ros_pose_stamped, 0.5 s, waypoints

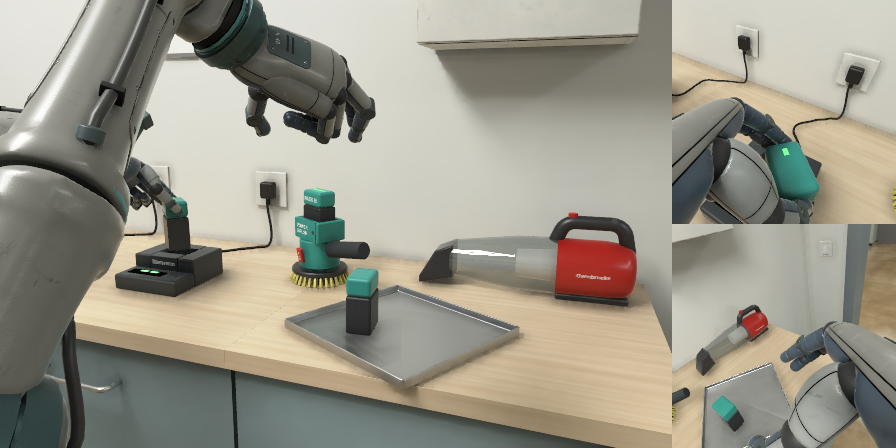R 385 -344 329, 56 47 -68, 64 -77 -1, 79, tips 15 1 122, 24 95 121, 6 95 123, -9 31 78, -18 32 70. L 560 141 163, 59 -33 -74, -46 -89 2, 53, tips 14 -13 122, 23 -81 123, 6 -81 123, -8 -28 64, -17 -31 56. Camera -62 -728 359, 77 60 -22, 62 -79 0
right_pose: {position: {x: 0.3846, y: -0.3441, z: 0.3292}, orientation: {x: -0.863, y: -0.311, z: -0.374, w: 0.138}}
right_gripper: {position: 0.0793}
right_thumb: {thumb_x: 0.0154, thumb_y: 0.0006, thumb_z: 0.1220}
right_index: {index_x: 0.0236, index_y: 0.0949, index_z: 0.1215}
right_middle: {middle_x: 0.0064, middle_y: 0.0949, middle_z: 0.1229}
right_ring: {ring_x: -0.0086, ring_y: 0.0310, ring_z: 0.0779}
right_little: {little_x: -0.0184, little_y: 0.0321, little_z: 0.0700}
left_pose: {position: {x: 0.5603, y: 0.1409, z: 0.1633}, orientation: {x: 0.906, y: -0.218, z: 0.350, w: 0.095}}
left_gripper: {position: 0.0530}
left_thumb: {thumb_x: 0.0142, thumb_y: -0.0126, thumb_z: 0.1225}
left_index: {index_x: 0.0234, index_y: -0.0806, index_z: 0.1229}
left_middle: {middle_x: 0.0055, middle_y: -0.0806, middle_z: 0.1230}
left_ring: {ring_x: -0.0082, ring_y: -0.0284, ring_z: 0.0642}
left_little: {little_x: -0.0170, little_y: -0.0311, little_z: 0.0564}

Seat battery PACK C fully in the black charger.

right_pose: {position: {x: 0.3843, y: -0.3444, z: 0.3293}, orientation: {x: -0.862, y: -0.311, z: -0.374, w: 0.139}}
right_gripper: {position: 0.0792}
right_thumb: {thumb_x: 0.0154, thumb_y: 0.0004, thumb_z: 0.1220}
right_middle: {middle_x: 0.0064, middle_y: 0.0950, middle_z: 0.1229}
right_ring: {ring_x: -0.0089, ring_y: 0.0307, ring_z: 0.0775}
right_little: {little_x: -0.0178, little_y: 0.0324, little_z: 0.0700}
left_pose: {position: {x: 0.5953, y: 0.1868, z: 0.1652}, orientation: {x: 0.931, y: 0.055, z: 0.360, w: -0.007}}
left_gripper: {position: 0.0388}
left_thumb: {thumb_x: 0.0171, thumb_y: -0.0445, thumb_z: 0.1135}
left_index: {index_x: 0.0220, index_y: -0.0627, index_z: 0.1210}
left_middle: {middle_x: 0.0054, middle_y: -0.0635, middle_z: 0.1188}
left_ring: {ring_x: -0.0087, ring_y: -0.0285, ring_z: 0.0624}
left_little: {little_x: -0.0163, little_y: -0.0312, little_z: 0.0572}
